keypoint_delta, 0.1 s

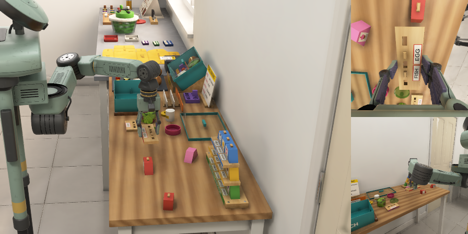R -84 826 1754, 0 100 0, -98 0 -19, 55. Base. Camera 926, 1 40 92, 100 -3 0

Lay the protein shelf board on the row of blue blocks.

R531471473491500498510500503 B500500500
